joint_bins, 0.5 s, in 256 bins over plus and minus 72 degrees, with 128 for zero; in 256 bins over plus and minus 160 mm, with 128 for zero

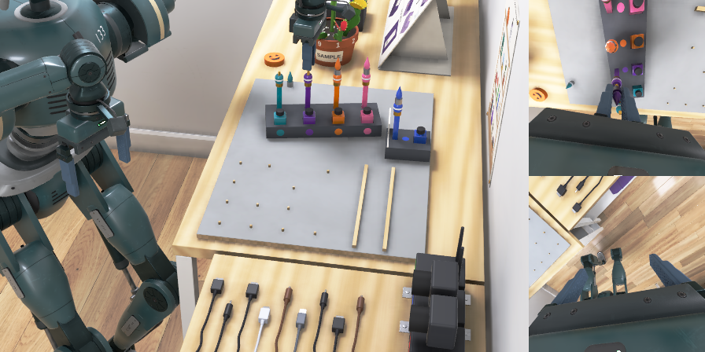R joints 128 50 -101 114 -60 97 -116, 368 -194 1089, 0 0 -100, 0 -100 0, 110. L joints 39 105 -38 108 -78 90 27, 317 506 970, -1 0 -100, 32 -95 0, 16. Torso joints 343. Base. Camera 1330 -985 1967, -49 64 -59, 80 60 -1

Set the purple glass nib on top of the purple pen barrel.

128 128 128 128 128 128 128 255 127 128 125 129 127 124 128 27 128 128 128 128
